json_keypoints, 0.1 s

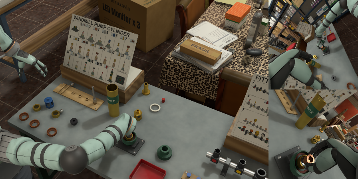R 491 -512 90, 0 0 -100, 95 31 0, 20, tips 13 22 104, 20 54 106, 5 55 105. L 341 -151 403, 0 0 -100, -50 87 0, 81, tips 13 10 103, 18 -89 104, 3 -90 105. Base. Camera -252 -999 1214, 62 38 -69, 51 -86 -1
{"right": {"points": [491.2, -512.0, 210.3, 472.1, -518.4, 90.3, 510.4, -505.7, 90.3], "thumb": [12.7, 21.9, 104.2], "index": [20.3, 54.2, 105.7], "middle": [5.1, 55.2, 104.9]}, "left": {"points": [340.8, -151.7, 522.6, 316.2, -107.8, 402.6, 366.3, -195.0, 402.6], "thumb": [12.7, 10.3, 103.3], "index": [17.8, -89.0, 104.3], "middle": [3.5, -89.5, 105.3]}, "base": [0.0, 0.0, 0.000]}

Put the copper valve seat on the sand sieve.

{"right": {"points": [491.2, -511.3, 208.3, 479.1, -515.4, 88.3, 503.4, -507.4, 88.3], "thumb": [13.7, 29.3, 102.7], "index": [19.4, 49.2, 104.4], "middle": [5.1, 52.9, 103.9]}, "left": {"points": [341.0, -151.8, 522.5, 316.4, -107.9, 402.5, 366.4, -195.2, 402.5]}}
